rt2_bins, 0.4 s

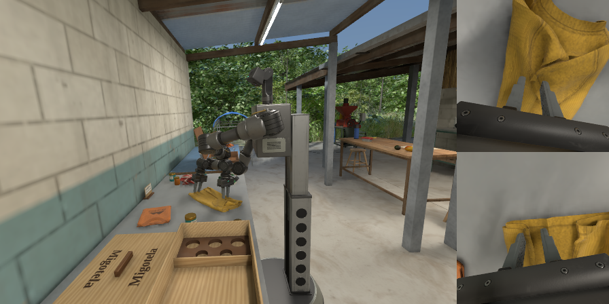R 552 -241 28, 27 10 -96, -69 -67 -26, 28. L 327 -75 43, 6 6 -100, 70 71 9, 27. Base. Camera 218 1267 602, 5 -98 -19, -100 -4 -5

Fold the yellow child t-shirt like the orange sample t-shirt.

0 119 118 149 122 121 125 191 140 137 153 118 138 163 193 128 128 128
